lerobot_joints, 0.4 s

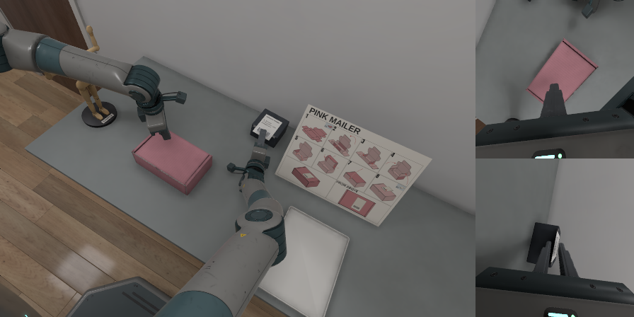R joints 61 12 -120 39 -56 -38 72, 903 -128 76, 95 28 -17, 17 5 99, 20. L joints 78 30 -94 99 68 -78 26, 638 120 183, 17 0 -99, -71 -69 -12, 0. Torso joints 826. Base. Camera 239 -290 918, 51 19 -84, 48 -87 10
{"right_j1.pos": 60.5, "right_j2.pos": 11.8, "right_j3.pos": -120.4, "right_j4.pos": 39.1, "right_j5.pos": -56.0, "right_j6.pos": -37.7, "right_j7.pos": 72.2, "right_grip.pos": 16, "left_j1.pos": 77.7, "left_j2.pos": 29.7, "left_j3.pos": -94.2, "left_j4.pos": 99.1, "left_j5.pos": 68.1, "left_j6.pos": -78.2, "left_j7.pos": 26.1, "left_grip.pos": 0, "t1.pos": 826.5, "forward.pos": 0.0, "left.pos": 0.0, "turn_left.pos": 0.0}

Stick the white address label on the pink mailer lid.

{"right_j1.pos": 60.7, "right_j2.pos": 11.9, "right_j3.pos": -120.3, "right_j4.pos": 39.2, "right_j5.pos": -55.8, "right_j6.pos": -37.6, "right_j7.pos": 71.9, "right_grip.pos": 0, "left_j1.pos": 77.7, "left_j2.pos": 29.7, "left_j3.pos": -94.2, "left_j4.pos": 99.0, "left_j5.pos": 68.1, "left_j6.pos": -78.2, "left_j7.pos": 26.0, "left_grip.pos": 0, "t1.pos": 826.4, "forward.pos": 0.0, "left.pos": 0.0, "turn_left.pos": 0.0}
